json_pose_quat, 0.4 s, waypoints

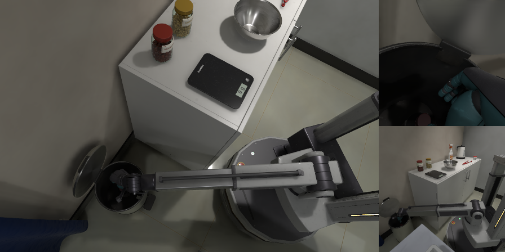R 878 -236 293, 4 17 -98, 58 -81 -11, 50, tips 15 15 122, 21 81 123, 4 80 123, -12 81 120, -28 82 106. Camera 743 -2 1596, -22 -33 -92, -95 28 13
{"arm": {"position": [0.878, -0.236, 0.293], "rotation": [0.074, -0.949, -0.303, -0.047], "gripper": 0.050, "thumb": [0.015, 0.015, 0.122], "index": [0.021, 0.081, 0.123], "middle": [0.004, 0.080, 0.123], "ring": [-0.012, 0.081, 0.120], "little": [-0.028, 0.082, 0.106]}}

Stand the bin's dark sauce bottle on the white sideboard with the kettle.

{"arm": {"position": [0.878, -0.236, 0.276], "rotation": [0.073, -0.949, -0.303, -0.047], "gripper": 0.035, "thumb": [0.016, 0.032, 0.118], "index": [0.021, 0.076, 0.123], "middle": [0.004, 0.075, 0.122], "little": [-0.028, 0.083, 0.106]}}
